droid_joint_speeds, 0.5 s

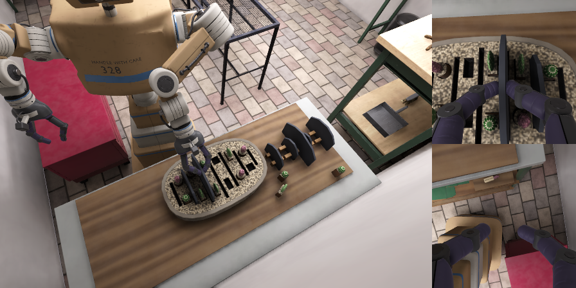R joints 150 35 -118 123 -70 29 -96, 367 -249 222, 24 0 -97, 0 -100 0, 31, tips 0 -24 146, 0 24 147. L joints 128 7 -124 86 -67 3 -89, 557 196 175, 53 19 -82, 28 -96 -4, 2, tips 0 8 145, 0 -10 146. Torso joints 457. Base. Camera 820 168 872, -44 12 -89, 22 98 3

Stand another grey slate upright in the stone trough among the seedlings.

[0.00, 0.00, 0.00, 0.00, 0.00, 0.00, 0.00, 0.75, 0.000, 0.000, 0.000, 0.000, 0.000, 0.000, -0.11, 0.01, -0.03, 0.05, 0.05, -0.12, 0.05, 1.00, 0.000, 0.000, 0.000, 0.000, 0.000, 0.000, 0.000, 0.000, 0.000, 0.000]
